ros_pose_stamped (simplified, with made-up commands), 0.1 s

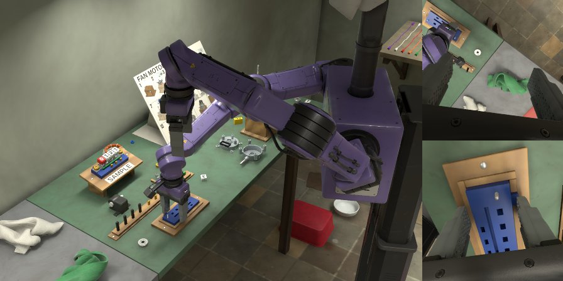R 561 80 855, 0 0 -100, 90 -44 0, 59. L 489 236 1239, 0 0 -100, 0 100 0, 94. Base. Camera 254 1236 1916, 13 -82 -55, -99 -15 -1
right_pose: {position: {x: 0.5614, y: 0.0803, z: 0.8546}, orientation: {x: -0.848, y: -0.530, z: 0.002, w: 0.000}}
right_gripper: {position: 0.0588}
left_pose: {position: {x: 0.4886, y: 0.2356, z: 1.2390}, orientation: {x: 0.000, y: -1.000, z: 0.000, w: 0.000}}
left_gripper: {position: 0.0940}
base: {forward: 0.0000, left: 0.0000, turn_left: 0.000}

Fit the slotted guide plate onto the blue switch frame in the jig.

right_pose: {position: {x: 0.5616, y: 0.0805, z: 0.8589}, orientation: {x: -0.848, y: -0.530, z: 0.003, w: 0.000}}
left_pose: {position: {x: 0.4885, y: 0.2354, z: 1.2391}, orientation: {x: 0.000, y: -1.000, z: 0.000, w: 0.000}}
